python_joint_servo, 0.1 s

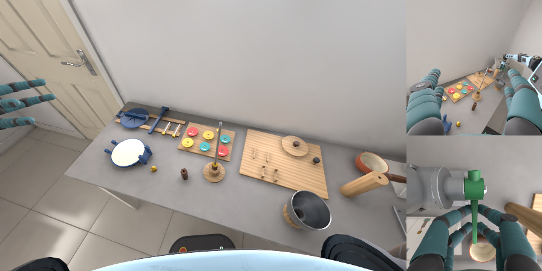R joints 73 89 -100 37 -74 82 56, 218 -756 937, -15 5 -99, 34 94 0, 4, tips 18 -9 131, 19 11 131, -19 11 131, -19 -9 131. L joints 3 50 37 100 -48 91 -128, 412 346 1231, 34 -94 -7, -90 -34 26, 112, tips 19 66 131, 19 -66 131, -19 -66 131, -19 66 131. Torso joints 754. Base. Camera 126 -6 1446, 61 -4 -79, -7 -100 0
right.servo_j([1.282, 1.549, -1.738, 0.640, -1.292, 1.424, 0.972])
right.gripper.move(0.004)
right.move_thumb(0.018, -0.009, 0.131)
right.move_index(0.019, 0.011, 0.131)
right.move_middle(-0.019, 0.011, 0.131)
right.move_ring(-0.019, -0.009, 0.131)
left.servo_j([0.045, 0.869, 0.645, 1.752, -0.829, 1.585, -2.234])
left.gripper.move(0.112)
left.move_thumb(0.019, 0.066, 0.131)
left.move_index(0.019, -0.066, 0.131)
left.move_middle(-0.019, -0.066, 0.131)
left.move_ring(-0.019, 0.066, 0.131)
torso.move(0.754)
base.move(0.000, 0.000, 0.000)

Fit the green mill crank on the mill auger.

right.servo_j([1.282, 1.551, -1.738, 0.643, -1.292, 1.423, 0.975])
right.gripper.move(0.008)
right.move_thumb(0.018, -0.012, 0.131)
right.move_index(0.019, 0.014, 0.131)
right.move_middle(-0.019, 0.014, 0.131)
right.move_ring(-0.019, -0.012, 0.131)
